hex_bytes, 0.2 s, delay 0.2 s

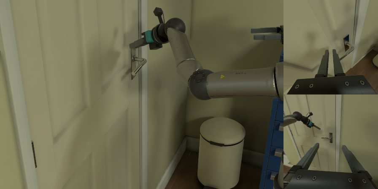R 433 728 1683, -99 7 8, 9 13 99, 80. L -29 727 1582, -59 54 60, 79 24 57, 12. Camera 1869, 0 51 86, 100 1 0

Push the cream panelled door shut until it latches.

8007FF8008008008000007608D36C58078178061E9
